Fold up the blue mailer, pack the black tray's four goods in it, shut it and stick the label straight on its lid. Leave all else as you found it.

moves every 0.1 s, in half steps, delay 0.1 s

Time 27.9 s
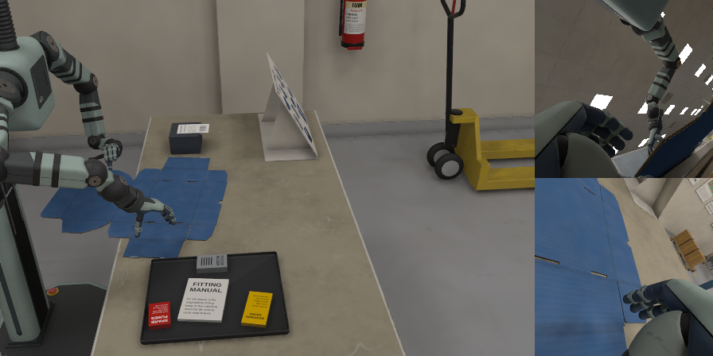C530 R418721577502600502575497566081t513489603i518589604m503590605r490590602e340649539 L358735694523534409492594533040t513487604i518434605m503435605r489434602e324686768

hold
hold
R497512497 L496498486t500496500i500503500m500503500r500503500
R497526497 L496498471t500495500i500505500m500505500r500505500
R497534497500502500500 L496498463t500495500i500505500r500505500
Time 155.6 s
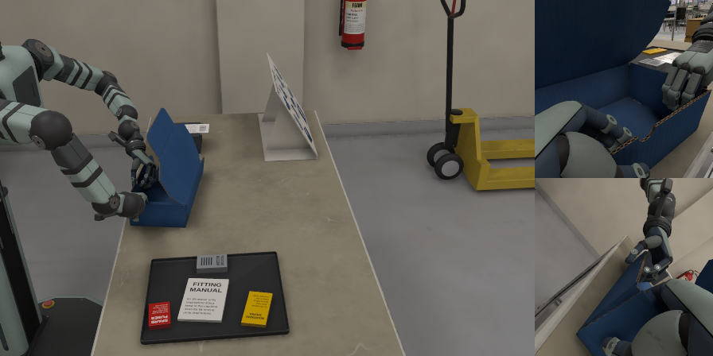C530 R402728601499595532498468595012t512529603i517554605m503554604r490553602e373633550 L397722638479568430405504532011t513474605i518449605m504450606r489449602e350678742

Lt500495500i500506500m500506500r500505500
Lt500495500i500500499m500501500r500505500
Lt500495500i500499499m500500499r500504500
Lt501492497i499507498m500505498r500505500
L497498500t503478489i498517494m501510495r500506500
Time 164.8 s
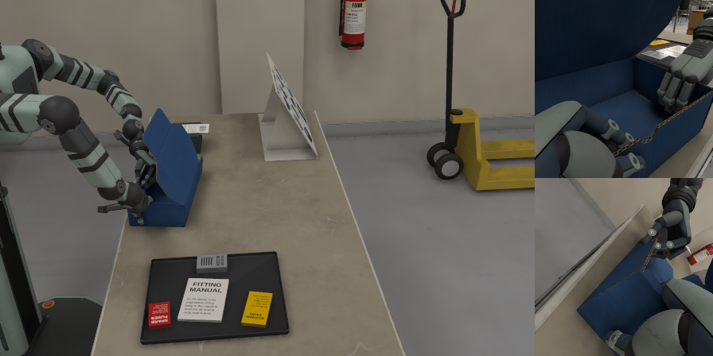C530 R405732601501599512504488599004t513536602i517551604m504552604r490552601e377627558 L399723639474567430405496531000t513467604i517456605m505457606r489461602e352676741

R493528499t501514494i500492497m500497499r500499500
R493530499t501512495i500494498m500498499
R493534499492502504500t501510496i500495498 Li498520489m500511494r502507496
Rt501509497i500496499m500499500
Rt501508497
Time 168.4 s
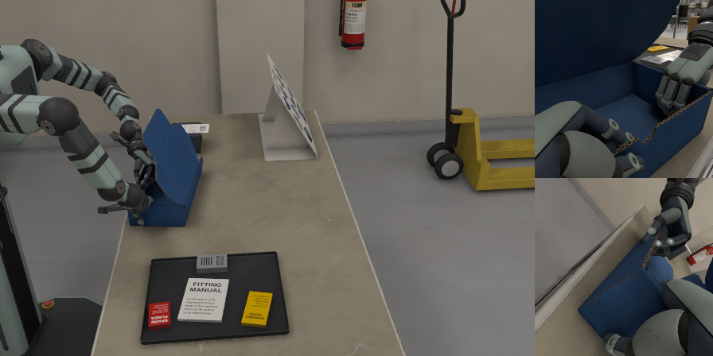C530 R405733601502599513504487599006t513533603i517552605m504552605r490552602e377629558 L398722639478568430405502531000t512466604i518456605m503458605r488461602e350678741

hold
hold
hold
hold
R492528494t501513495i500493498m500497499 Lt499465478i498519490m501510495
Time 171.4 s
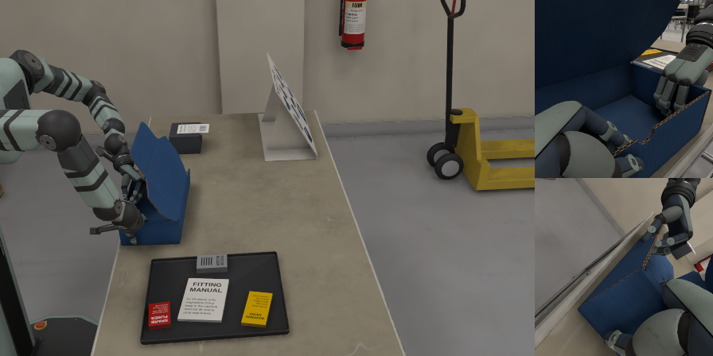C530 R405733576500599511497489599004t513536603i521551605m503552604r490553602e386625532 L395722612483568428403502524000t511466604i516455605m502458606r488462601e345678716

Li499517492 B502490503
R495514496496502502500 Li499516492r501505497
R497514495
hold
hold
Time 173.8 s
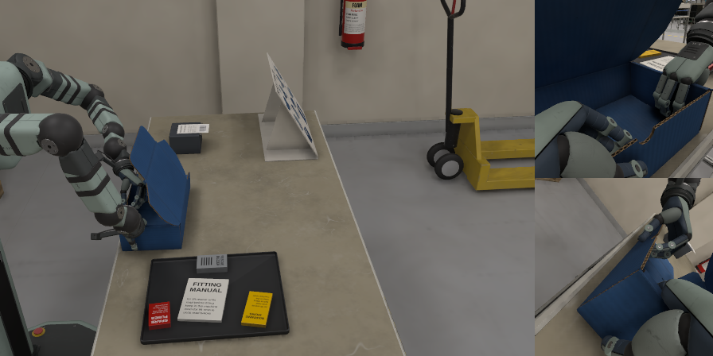C530 R407732571500599511495489599018t513528604i520559605m503559605r489558602e388625526 L396722608484568428403501523010t512473604i517450605m501451605r488455601e346678710

Ri498503500m500503500r500502500 Lt501511500i500489500m501488500r501489500
Ri499499500m500499500 Lt501511500i500489500m501489500r501487500
Lt500511500i500489500m501489500r501485501
Rm500498500 Lt500508500i500492500m501491500r501488500
Lt500504500
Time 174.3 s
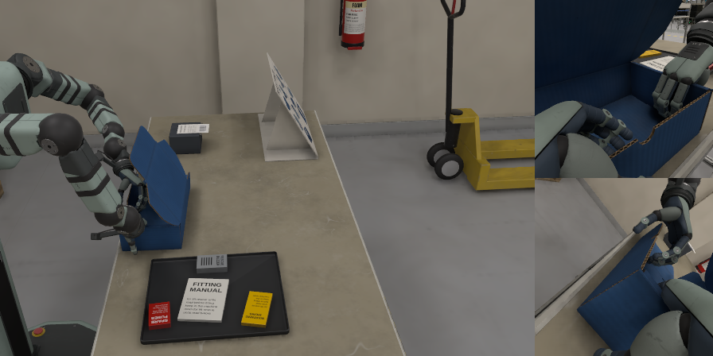C530 R407732571500599511495489599032t513518604i518562605m503563605r489562602e388625526 L396722608484567428403501523044t513490604i518432605m503433605r489434602e346678710

Lm500498500r500497500
hold
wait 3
L499496502
L500486513
R498494499 L502476525
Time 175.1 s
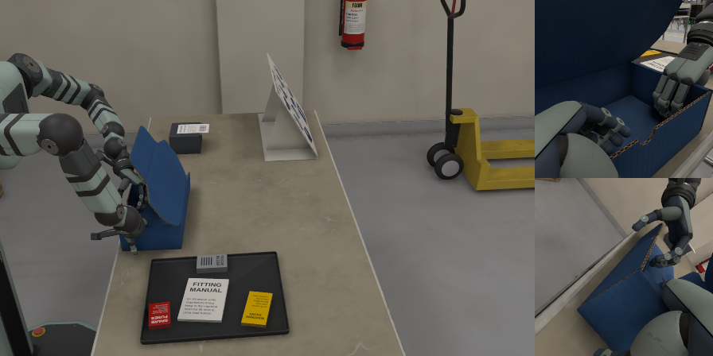C530 R407732571500599511495489599032t513518604i518562605m503561605r489562602e388625526 L396722608484567428403501523050t513492604i517430605m503429605r490429602e346678710

R498466499 L506470534
R498432499 L508464538
R498416499 L509454549503502497500
R496414499499502502500 L510444563507506495500
R495418503501510506500 L513438573511508493500
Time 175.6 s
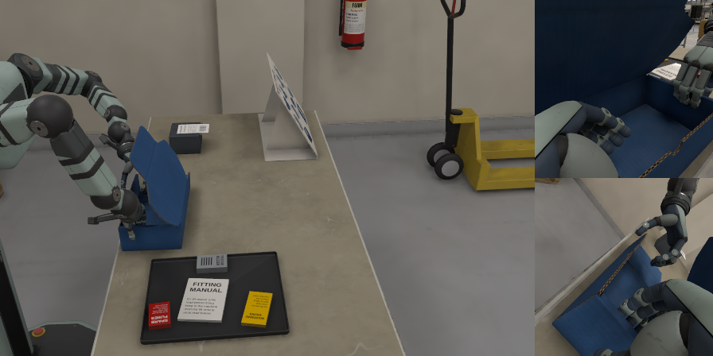C530 R407718571500599511495489599032t513518604i518562605m503561605r489562602e384614526 L398712620484569429403503524050t513492604i517429605m503429605r490429602e343669717

R494428511505518512500 L515434580512508492500e473442532
R490452518511530522500 L516434581512508492500
R485476524516540528500 L516434581512508492500
R484492526517546532500 L519432581510508490500
R484500529517546532500 L523436576508504491500
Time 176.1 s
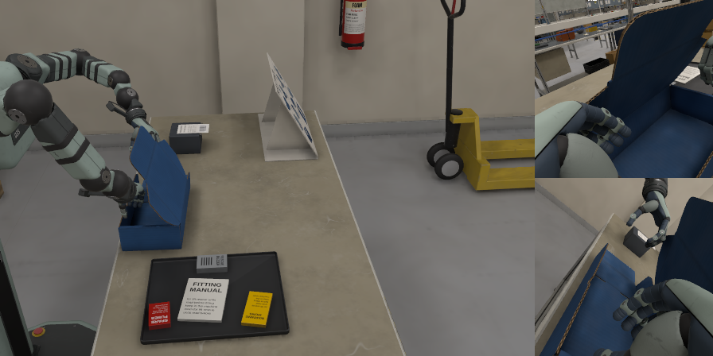C530 R404704576486597522524482595032t513518604i518562605m503561605r489562602e378604520 L403694642485577438405507532050t513492604i517429605m503429605r490429602e336652726

R481502529517546532500 L539450563490492490500
R483502527516546531500 L557466547472480487500
R483502527516546531500 L564484529460474488500
R481502529516546531500 L558494517459472490500
R480504528517546532500 L535498508475482492500
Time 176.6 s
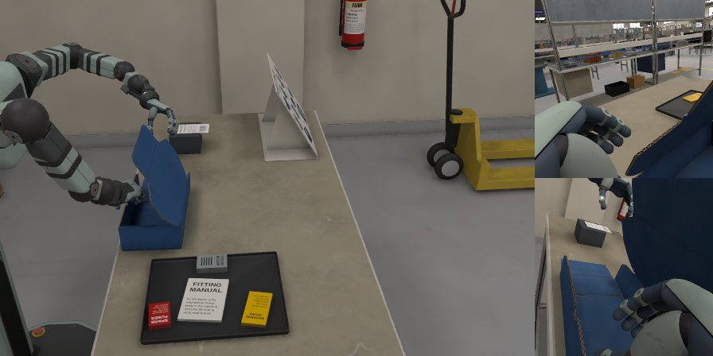C530 R399704585472584546568483572032t513518604i518562605m503561605r489562602e377611513 L417684656502564423404522515050t513492604i517429605m503429605r490429602e330647728

R480502528519548531500 L510498500
R478502526517546530500 L498498496498498499500
R480502525516542528500
R487500515509526518500
hold
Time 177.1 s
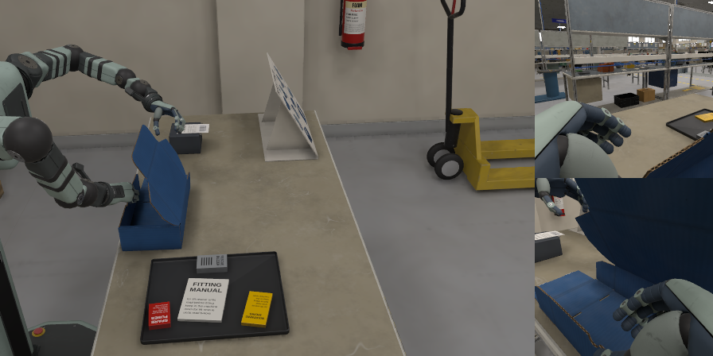C530 R395705593475568569593499536032t513518604i518562605m503561605r489562602e378619510 L420683656508558419404525508050t513492604i517429605m503429605r490429602e330649728

hold
R498500499500500500500
hold
hold
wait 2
R498520506t500503500i500496500m500497500r500496500 L501504493
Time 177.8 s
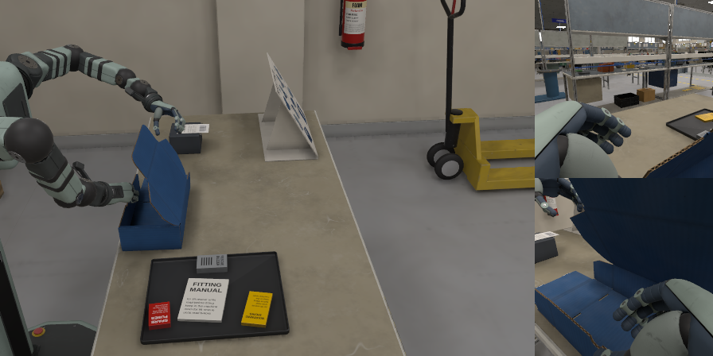C530 R395705593475567570594499534032t513518604i518562605m503561605r489562602e378620510 L420683656508558419404525508050t513492604i517429605m503429605r490429602e330649728

R498540512501502498500t500505500i500495500m500496500r500494500 L504510485
R499548514i500495500m500496500r500494500 L505516478500500503500
R499550514t500504500i500495500m500496500r500494500 L504518473
R499548514502502501500t500504500i500495500m500496500r500494500 L500518472e516526490
R498544512t500504500i500495500m500496500r500494500 L500518472
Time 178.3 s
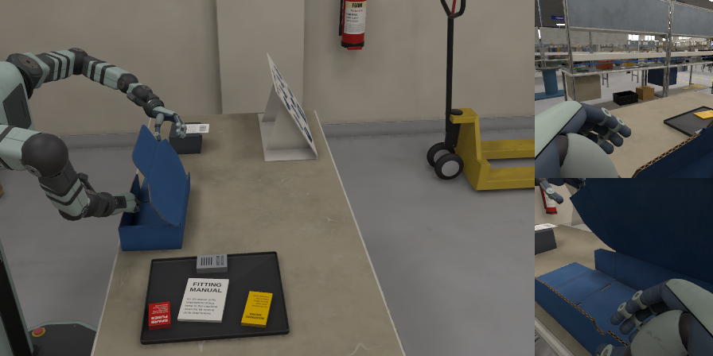C530 R395716597476567570594499533021t513523604i518555605m503556605r489554603e383630513 L422687651507558419403524508050t513492604i517429605m503429605r490429602e333651727

R498526506t499504500i500495500m500495500r500494500 L498516475
Rt499504500i500495500m500495500r500494500 L499514479
R496500499t500504500i500499500m500495500r500494499 L498510483
Rt500505500m500495500r500494499 L499504489
Rt500505500m500495500
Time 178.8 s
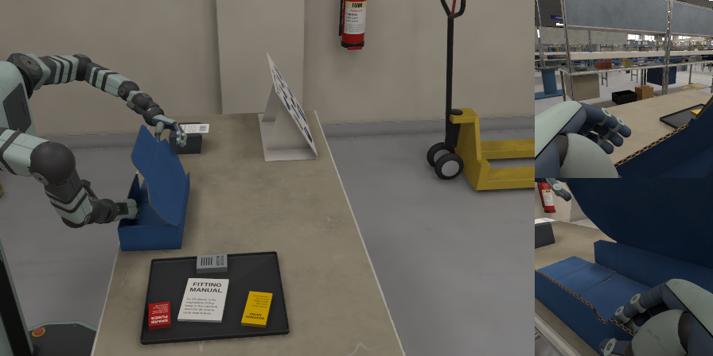C530 R395721598476567570595499532009t513529605i518551606m503549605r489545602e385637516 L422691646508558419403524508050t513492604i517429605m503429605r490429602e336656725

Rt500505500m500495500r500498500
Rt500505500m500495500r500501500
Rt500502500i500498500m500499500r501500500
R498500499t502515493i499490496m501496497r501498499
R498506499t504529483i499482492m501491494r501496498
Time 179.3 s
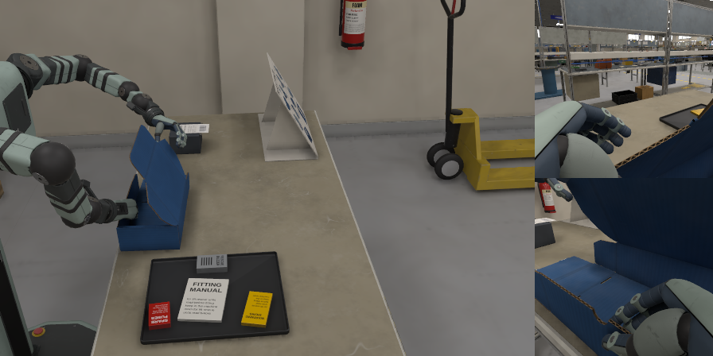C530 R395721598476567570595499533002t513533605i518550606m503545606r490543602e385637516 L422691645508558419403524508050t513492604i517429605m503429605r490429602e336656725

R498510499t506537474i498478488m501487492r500495498
R498512499t505535476i498480490 L498500499
R498514499t503535476
R497512500
R496512499497500500500r501496498
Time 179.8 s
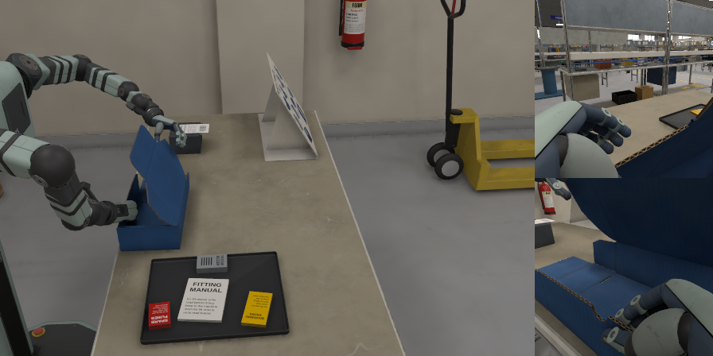C530 R395722598477566571595498532000t516536604i517546604m505544604r490540601e385638516 L422691645508558419403524508050t513492604i517429605m503429605r490429602e336657724

hold
hold
L534492494500500513500
R496514499 L569486489500502526500
R497514500t500534476i500481490 L584488492499502533500
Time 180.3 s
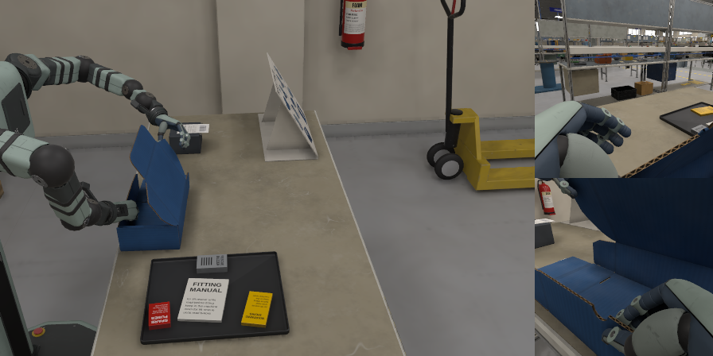C530 R395722598478567571595498532000t516536603i516546604m505544604r490540601e385638516 L427690645503558419402518508050t513492604i517429605m503429605r490429602e339657723

L585496497499500536500
L582506501498500537500
L577516504499500538500
L564522504500500534500
L544518503500498526500e561486436
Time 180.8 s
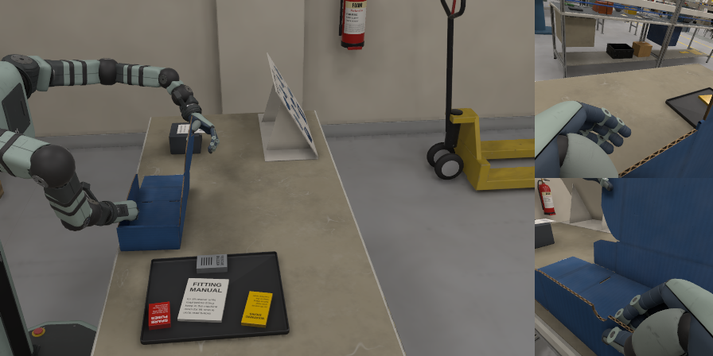C530 R395722598477567571595498532000t516536603i517546604m505544604r490540601e385638516 L448692644482554418402483510052t513494604i517429605m503429605r490429602e364655708

L495500503502498504500t499497500e502512494
Rt499535477i499482491 L448482504501500483500
R494512501t503535476i499481490 L433472515502500476500
L444466524501500477500t500499500
L473460540499500486500t500501500
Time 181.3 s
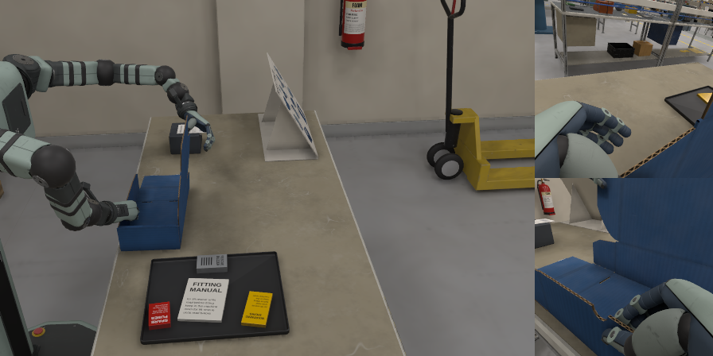C530 R395722598478567571595498532000t516536603i517546604m505544604r490540601e385638516 L442689646486556418401488509049t512491604i517429605m503429605r490429602e361656711

L497458554
L507468542500500500500
L502488517
hold
hold
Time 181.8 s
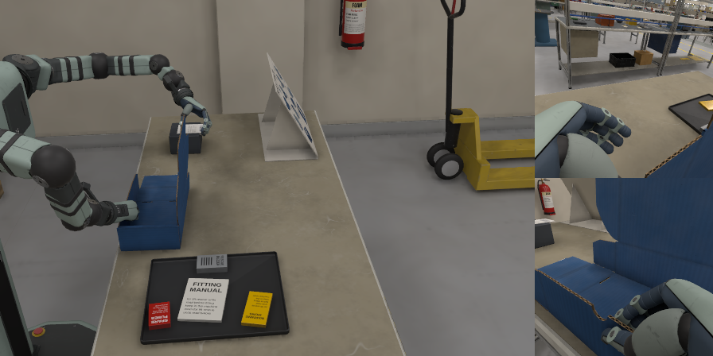C530 R395722598477567571595498532000t517536603i517546604m505544604r490540601e385638516 L441682655488556418401492509050t512492604i517429605m503429605r490429602e355652716

L475508502512512489500t501498500i500501500m500501500r500501500
L449514505523522478500t501495500i500505500m500504500r500505500
L438516509527526473500t500494500m500505500
L438516509529526474500t500495500i500505500m500505500r500505500e465494520
L438516509529526474500t500496500i500505500m500505500r500505500
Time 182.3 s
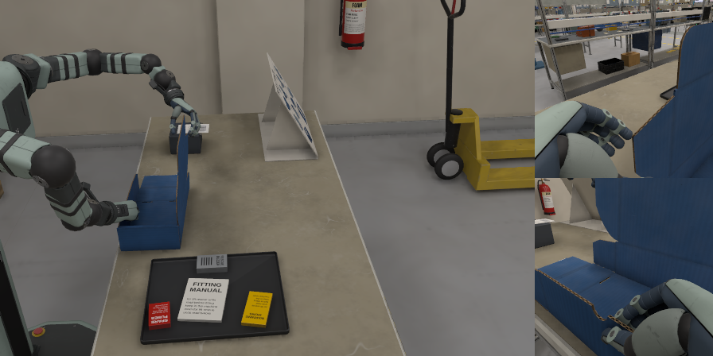C530 R395722598477567571595498532000t517536603i517546604m505544604r490540601e385639516 L430686657486571431403505524041t513487604i517434605m503433605r490433602e349650720

L440516507528528476500t500496500i500505500m500505500r500505500
L440516507528528476500t500496500i500499500m500505500r500505500
L440518507526526475500t500496500m500505500r500505500
L437518508527526473500t500496500i500497500m500505500r500505500
R494514501 L437518508529526474500t500496500m500505500r500505500
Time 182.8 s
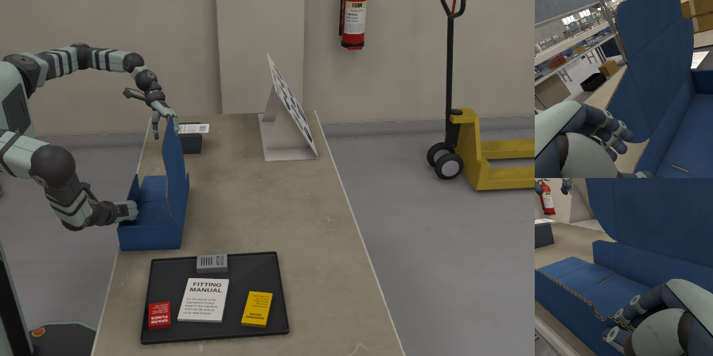C530 R395722598477567571595498532000t517536603i517546604m505544604r490540601e385639516 L414691659492590456415517550031t513482604i517435605m503441605r490441602e338647726

L438516509528526476500t500496500m500505500r500505500
L440518507528528476500t500496500m500505500r500505500
L438518506528528476500t500496500m500505500r500505500
L441518506525524476500t500496500m500505500r500505500
L462512505514514486500t500496500m500505500r500505500
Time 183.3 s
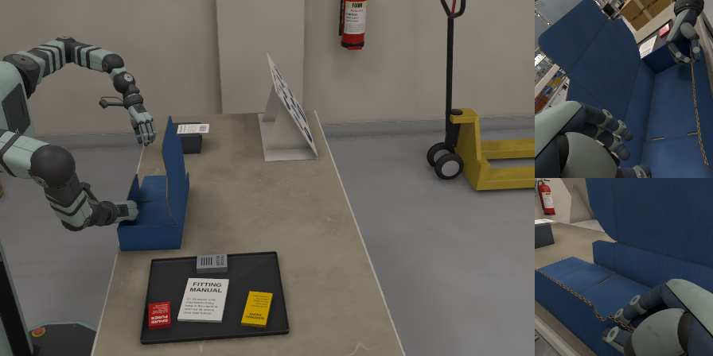C530 R395722598477567571595498532000t517536603i517546604m505544604r490540601e385639516 L397696662507598482436518574022t513476604i517435605m503449605r490449602e325642729

L487502503505506497500t500496500m500505500r500506500
Lt500496500m500505500r500506500
L503500500500500500500t500496500m500505500r500505500
L500500500t500496500m500504500
Lt499496500
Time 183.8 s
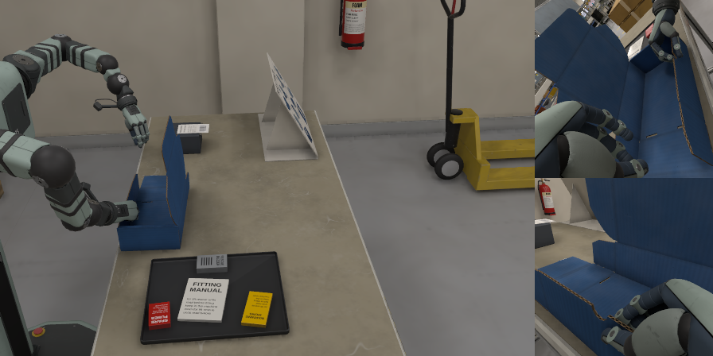C530 R395722598477567571595498532000t517536603i517546604m505544604r490540601e385639516 L394697663511598487440517578012t513470604i517435605m503456605r489457603e322640730

R494512501 Lt499496500
Rt501535476m499489494 Lt500496500
Lt500496500
R494512501 L500500503t501491496i500506499m500503498r500495500
Lt500499500i500501500m500501500r500501500
